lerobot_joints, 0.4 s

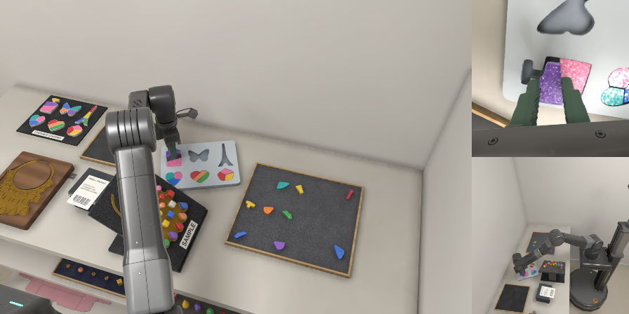R joints -28 69 42 0 70 79, 714 268 45, -1 0 -100, -78 -62 1, 24. Torso joints 509. Base. Camera -178 -249 1084, 65 21 -73, 29 -96 -2
{"j1.pos": -27.5, "j2.pos": 68.7, "j3.pos": 41.6, "j4.pos": 0.1, "j5.pos": 69.9, "j6.pos": 78.8, "grip.pos": 22, "t1.pos": 508.6, "forward.pos": 0.0, "left.pos": 0.0, "turn_left.pos": 0.0}

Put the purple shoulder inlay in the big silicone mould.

{"j1.pos": -27.7, "j2.pos": 69.8, "j3.pos": 41.2, "j4.pos": 0.1, "j5.pos": 69.3, "j6.pos": 79.5, "grip.pos": 18, "t1.pos": 508.7, "forward.pos": -0.1, "left.pos": 0.1, "turn_left.pos": 0.0}
